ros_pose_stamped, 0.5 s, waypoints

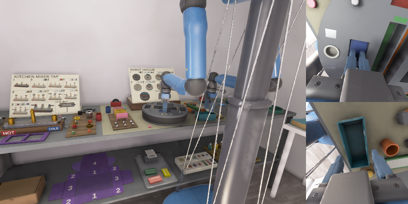R 260 -101 80, 0 0 -100, 99 -17 0, 68. L 307 219 78, 0 -1 -100, 91 -41 0, 9. Base. Camera -625 632 422, 91 -32 -28, -32 -95 4
right_pose: {position: {x: 0.2599, y: -0.1010, z: 0.0800}, orientation: {x: -0.765, y: -0.645, z: 0.000, w: 0.001}}
right_gripper: {position: 0.0677}
left_pose: {position: {x: 0.3071, y: 0.2186, z: 0.0775}, orientation: {x: 0.841, y: 0.541, z: -0.004, w: 0.002}}
left_gripper: {position: 0.0093}
base: {forward: 0.0000, left: 0.0000, turn_left: 0.000}

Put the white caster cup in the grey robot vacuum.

right_pose: {position: {x: 0.2605, y: -0.1010, z: 0.0796}, orientation: {x: -0.769, y: -0.639, z: 0.002, w: -0.002}}
left_pose: {position: {x: 0.3070, y: 0.2176, z: 0.0631}, orientation: {x: 0.843, y: 0.538, z: 0.001, w: 0.001}}
left_gripper: {position: 0.0000}
base: {forward: 0.0000, left: 0.0005, turn_left: 0.000}
